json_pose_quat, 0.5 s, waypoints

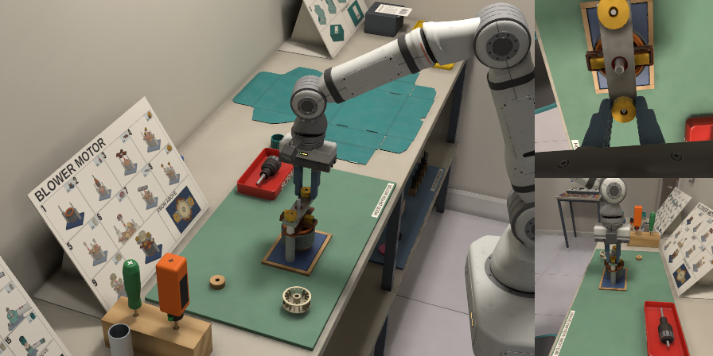R 537 -4 137, 0 0 -100, 97 -26 0, 24. Camera 421 1345 1067, 12 -82 -55, -99 -14 0
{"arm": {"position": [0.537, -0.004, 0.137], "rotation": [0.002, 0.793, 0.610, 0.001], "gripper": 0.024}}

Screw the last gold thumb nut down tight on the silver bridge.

{"arm": {"position": [0.537, -0.004, 0.138], "rotation": [0.002, 0.997, 0.078, 0.000], "gripper": 0.000}}
